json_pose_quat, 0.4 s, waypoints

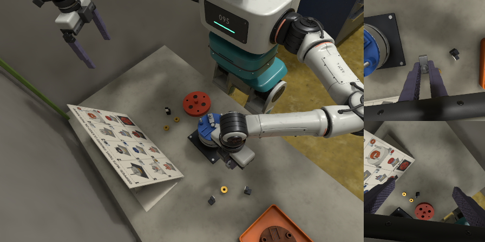R 541 -225 362, 0 0 -100, -82 -58 0, 128. L 455 319 116, 0 0 -100, 4 100 0, 17. Base. Camera 654 481 866, -22 -47 -86, -74 65 -16
{"right": {"position": [0.541, -0.225, 0.362], "rotation": [0.000, -0.888, 0.460, 0.001], "gripper": 0.128}, "left": {"position": [0.455, 0.319, 0.116], "rotation": [0.001, 0.018, 1.000, 0.000], "gripper": 0.017}, "base": [0.000, 0.000, 0.000]}

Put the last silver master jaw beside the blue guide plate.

{"left": {"position": [0.434, 0.210, 0.187], "rotation": [-0.001, 0.018, 1.000, 0.000], "gripper": 0.000}}
